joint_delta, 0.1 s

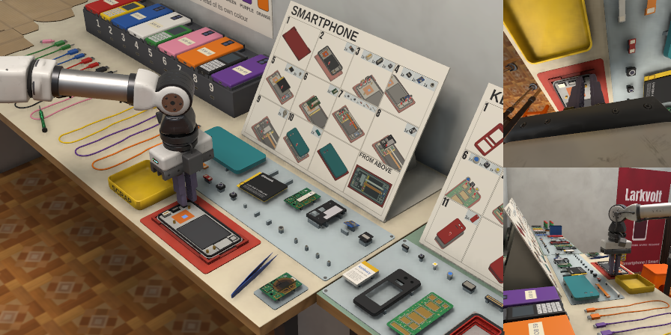R joints -49 90 99 105 92 81 50, 728 -29 24, 0 0 -100, 96 -28 0, 12. Torso joints 627. Camera -232 -897 949, 67 49 -56, 57 -82 -5

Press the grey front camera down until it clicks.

R501495507497506496500500
